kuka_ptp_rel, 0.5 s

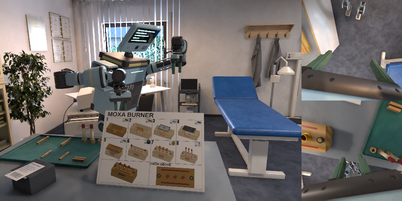R joints 90 97 -67 124 -85 94 72, 314 -472 186, 0 0 -100, -71 -71 0, 35. L joints 121 18 -69 91 105 -115 80, 428 60 373, 0 0 -100, 0 100 0, 110. Torso joints 477. Base. Camera 1009 -1420 512, -46 86 -21, 88 47 -1

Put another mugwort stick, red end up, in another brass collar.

R: PTP_REL {A1 2.64, A2 23.65, A3 -10.17, A4 9.91, A5 -0.04, A6 -8.29, A7 -22.62}
L: PTP_REL {A1 -0.01, A2 -0.04, A3 -0.01, A4 -0.06, A5 -0.02, A6 0.00, A7 -0.03}
